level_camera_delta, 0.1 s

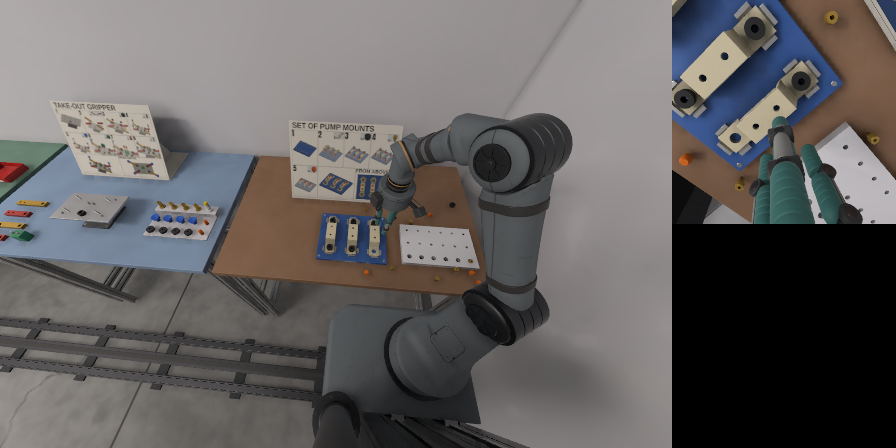R 165 639 428, -1 100 0, 8 0 100, 34. Base. Head 5 56. Camera 1586, 0 83 56, 100 0 0

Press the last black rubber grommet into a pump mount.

R550507526501500499500 B500500500
